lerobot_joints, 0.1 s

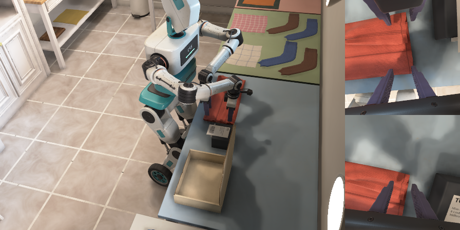R joints 99 27 -109 97 -79 73 51, 446 -92 57, -6 6 -100, 25 -96 -7, 46. L joints 99 -12 -104 91 -82 80 -65, 313 -109 62, 2 9 -100, 23 -97 -8, 47. Torso joints 311. Base. Camera 953 -1439 1452, -40 60 -69, 86 50 -7
{"right_j1.pos": 99.0, "right_j2.pos": 27.4, "right_j3.pos": -109.1, "right_j4.pos": 96.9, "right_j5.pos": -78.8, "right_j6.pos": 72.5, "right_j7.pos": 51.1, "right_grip.pos": 36, "left_j1.pos": 99.1, "left_j2.pos": -12.4, "left_j3.pos": -103.6, "left_j4.pos": 91.5, "left_j5.pos": -81.6, "left_j6.pos": 79.7, "left_j7.pos": -65.4, "left_grip.pos": 36, "t1.pos": 310.8, "forward.pos": 0.0, "left.pos": 0.0, "turn_left.pos": 0.0}

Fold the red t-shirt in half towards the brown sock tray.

{"right_j1.pos": 98.4, "right_j2.pos": 27.1, "right_j3.pos": -109.4, "right_j4.pos": 96.6, "right_j5.pos": -79.3, "right_j6.pos": 71.9, "right_j7.pos": 52.2, "right_grip.pos": 36, "left_j1.pos": 98.1, "left_j2.pos": -13.4, "left_j3.pos": -104.3, "left_j4.pos": 89.9, "left_j5.pos": -82.3, "left_j6.pos": 79.1, "left_j7.pos": -65.8, "left_grip.pos": 37, "t1.pos": 310.8, "forward.pos": 0.0, "left.pos": 0.0, "turn_left.pos": 0.0}
